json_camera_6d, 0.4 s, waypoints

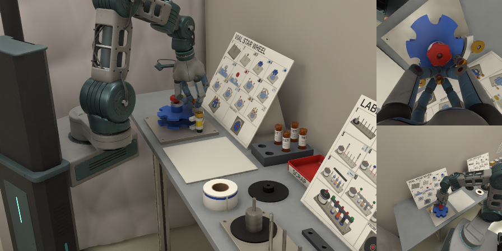R 20 -80 1653, 17 85 50, 83 -40 39, 18, tips 0 -18 158, 18 0 158, 0 19 158, -19 0 158. Base. Camera 687, -4 -92 -40
{"arm": {"position": [0.020, -0.080, 1.653], "rotation": [-0.530, -0.348, 0.773, 0.830, -0.401, 0.388], "gripper": 0.018, "thumb": [0.000, -0.018, 0.158], "index": [0.018, 0.000, 0.158], "middle": [0.000, 0.019, 0.158], "ring": [-0.019, 0.000, 0.158]}, "base": [0.000, 0.000, 0.000]}

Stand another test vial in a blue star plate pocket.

{"arm": {"position": [0.021, -0.072, 1.656], "rotation": [-0.530, -0.348, 0.773, 0.830, -0.402, 0.388], "gripper": 0.003, "thumb": [0.000, -0.008, 0.153], "index": [0.002, 0.000, 0.150], "middle": [0.001, 0.002, 0.150], "ring": [-0.003, 0.000, 0.150]}, "base": [0.000, 0.000, 0.000]}
